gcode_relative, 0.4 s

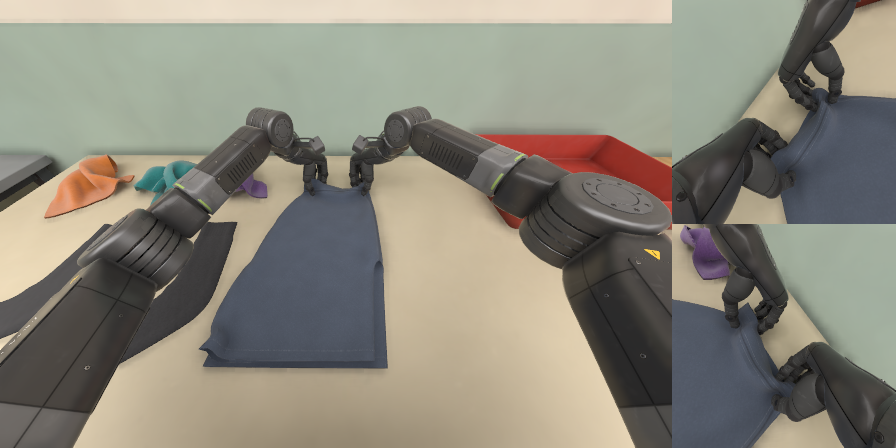R 723 -67 18, -9 5 -99, 85 52 -5, 17, tips 14 27 125, 22 59 127, 4 60 126, -13 57 122, -28 57 109. L 724 54 16, -8 -5 -100, -84 54 5, 19, tips 14 -27 124, 21 -61 126, 4 -61 126, -13 -55 122, -28 -62 110. Base. Head 0 32. Camera 208 0 403, 70 0 -72, 0 -100 0

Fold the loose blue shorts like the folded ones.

T1 G91 G1 X-3.2 Y-0.2 Z0.4 A0.0 B0.0 C0.0 S0.3
T1 M100 (thumb) -0.4 0.1 0.2
T1 M100 (index) -0.4 -5.0 0.1
T1 M100 (middle) -0.1 -5.7 0.4
T1 M100 (ring) -0.2 -6.9 -0.5
T1 M100 (little) -0.2 -4.6 0.1
T2 G91 G1 X-3.5 Y0.2 Z0.1 A0.0 B0.0 C0.0 S0.0
T2 M100 (thumb) 0.1 -5.6 0.3
T2 M100 (index) 0.3 7.4 -0.1
T2 M100 (middle) -0.1 5.9 0.0
T2 M100 (ring) -0.1 4.9 -0.3
T2 M100 (little) -0.2 7.4 0.1
